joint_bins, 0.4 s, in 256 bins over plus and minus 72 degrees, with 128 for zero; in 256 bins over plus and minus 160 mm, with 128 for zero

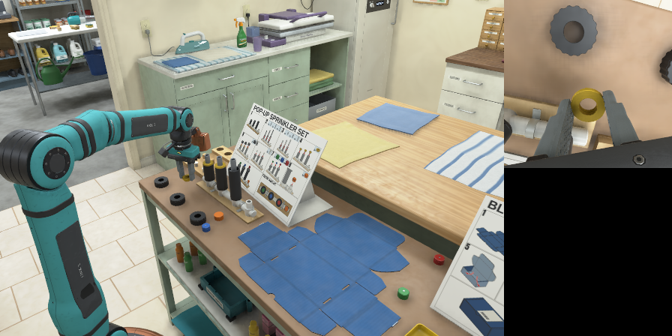R joints -7 -3 110 0 72 3, 615 69 69, 1 0 -100, -7 100 0, 34. Base. Camera -327 -784 793, 74 45 -49, 50 -87 -4

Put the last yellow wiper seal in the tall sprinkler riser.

134 126 115 128 143 136 77 128 128 128
